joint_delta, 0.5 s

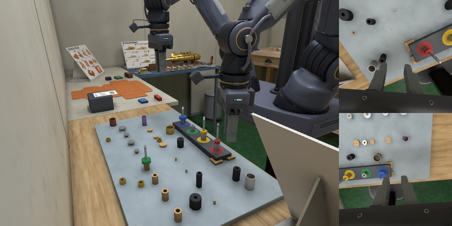R joints 1 28 27 93 -32 73 36, 461 -131 1041, -1 -1 -100, 0 -100 1, 20. L joints -10 27 -10 110 -22 46 -14, 427 213 929, 0 0 -100, -52 -86 1, 31. Torso joints 529. Base. Camera 756 577 1174, -39 -85 -37, -90 43 -3

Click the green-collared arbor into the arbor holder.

R386701486309448522574500 L590562501506471406375500 B500500500
